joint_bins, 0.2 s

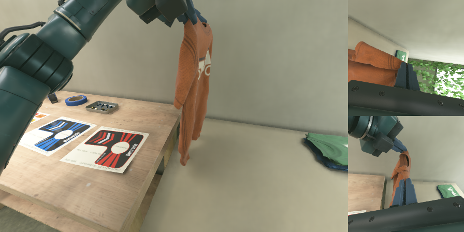R joints 140 -5 -85 80 -110 109 63, 440 57 437, 89 -26 -37, -9 -90 42, 3. L joints 115 20 -67 49 115 -75 -132, 598 41 443, 38 -78 -50, -8 -57 82, 3. Torso joints 267. Base. Head 12 30. Camera 118 19 400, 85 18 -50, 21 -98 0

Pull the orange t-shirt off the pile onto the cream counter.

128 127 128 127 128 128 128 2 128 129 128 128 128 128 128 3 128 128 128 127 128 128
